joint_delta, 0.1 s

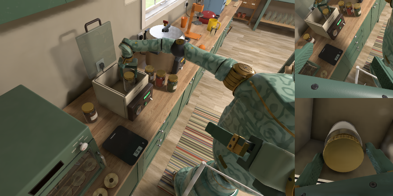R joints 100 61 -113 42 -105 97 -123, 474 -623 196, 0 -2 -100, 95 -30 0, 79. L joints 135 47 -90 101 -50 81 -86, 355 90 586, -4 -80 -60, -84 36 -41, 110. Torso joints 455. Camera 569 193 866, -18 -65 -74, -97 23 3

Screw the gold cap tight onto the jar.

R499499500499500500500500
